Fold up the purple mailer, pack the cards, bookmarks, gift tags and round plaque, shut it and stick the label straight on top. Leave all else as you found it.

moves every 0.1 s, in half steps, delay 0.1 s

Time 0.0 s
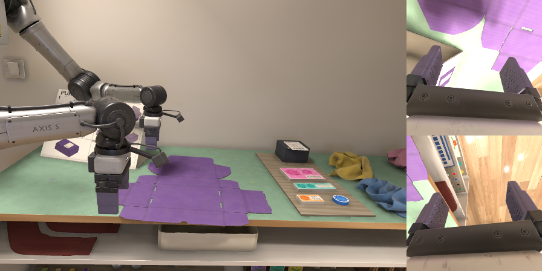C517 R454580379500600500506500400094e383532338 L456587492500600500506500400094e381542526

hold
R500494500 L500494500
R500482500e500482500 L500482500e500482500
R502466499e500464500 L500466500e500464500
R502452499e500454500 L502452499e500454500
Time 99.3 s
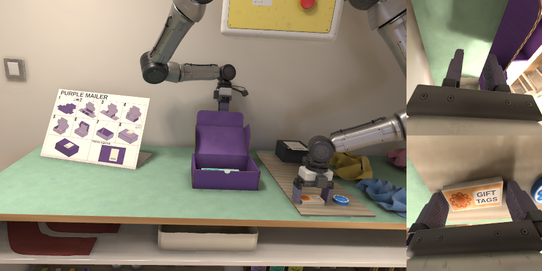C517 R596613452501600499599499514094e662523433 L525566549501597475506475403034e449518528

hold
hold
R500500500500500500460
R500500500500500500460
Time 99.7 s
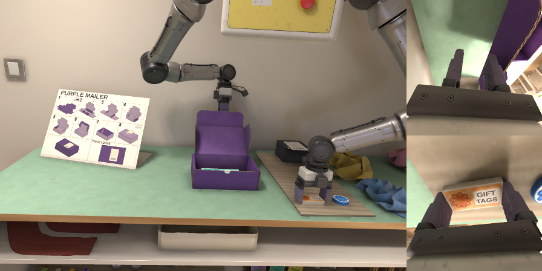C517 R596613452501600499599499514080e662523433 L525566549501597475506475403034e449518528

R500500500500500500490
R500496500500500500490
R500472500500500500490
R500448500
R500436500
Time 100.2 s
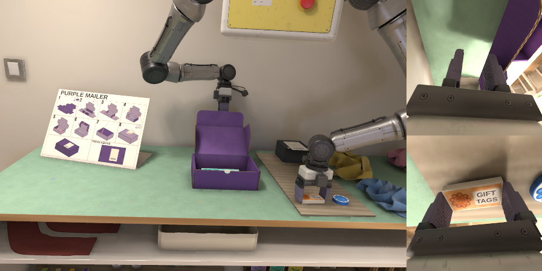C517 R596612452501600499599499514079e663523433 L525566549500597475506475403034e449518527

R498438501e520482499
R498462501
hold
R500500500
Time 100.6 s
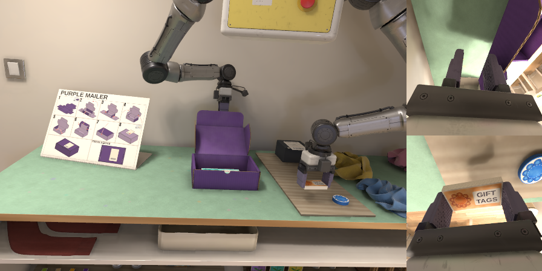C517 R596599452501600500599499514079e667519432 L525566549501597475506475403034e449518527

hold
hold
hold
R479480506
R454462513
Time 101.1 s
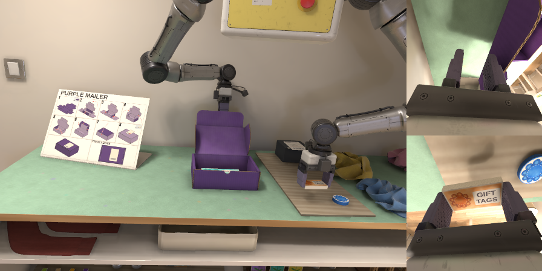C517 R596599452501600499599499514079e667519432 L525566549501597475506475403034e449518527

R425456524500502500500
R404462533e427556520
R389478537500502500500e407564528
R388494539500502500500e396562530
